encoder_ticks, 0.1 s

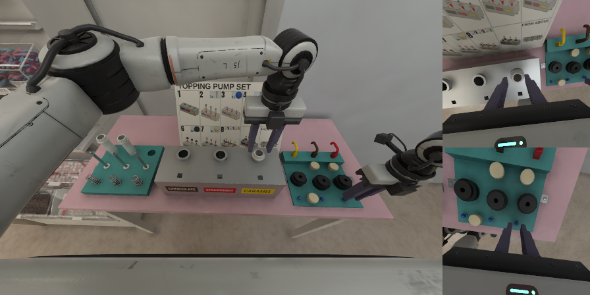R joints 83 92 -101 119 -98 74 -151, 319 -436 30, 0 0 -100, -2 -100 0, 23. L joints 97 -9 -92 71 -83 90 -102, 426 -119 155, 0 0 -100, -3 -100 0, 46. Torso joints 355. Base. Head 0 52. Camera 145 0 515, 61 0 -79, 0 -100 0
2992,3100,900,3400,928,2893,327,23,3152,1944,1003,2851,1107,3066,888,46,355,0,0,2048,2049,2641

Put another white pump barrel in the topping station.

2992,3101,901,3401,928,2894,328,23,3172,2016,1011,2916,1123,3079,882,46,355,0,0,2048,2049,2640
